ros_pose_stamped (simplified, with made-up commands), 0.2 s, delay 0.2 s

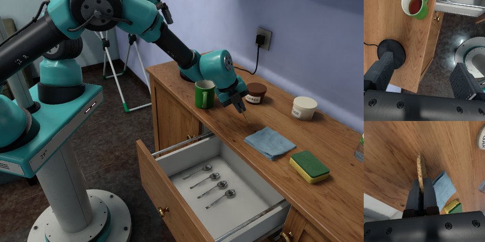R 741 145 303, 44 22 -87, 78 38 50, 4. L 412 250 515, 43 -1 -90, -64 -70 -30, 94. Camera 767 -673 831, -22 77 -60, 96 27 0
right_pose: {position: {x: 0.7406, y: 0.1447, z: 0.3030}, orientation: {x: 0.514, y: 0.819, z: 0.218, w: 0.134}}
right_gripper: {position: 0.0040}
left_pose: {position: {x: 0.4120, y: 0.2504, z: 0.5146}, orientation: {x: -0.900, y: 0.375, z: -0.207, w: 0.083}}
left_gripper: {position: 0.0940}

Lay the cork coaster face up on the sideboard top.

right_pose: {position: {x: 0.7406, y: 0.1448, z: 0.2983}, orientation: {x: 0.514, y: 0.819, z: 0.218, w: 0.134}}
right_gripper: {position: 0.0002}
left_pose: {position: {x: 0.4119, y: 0.2503, z: 0.5146}, orientation: {x: -0.900, y: 0.375, z: -0.207, w: 0.083}}
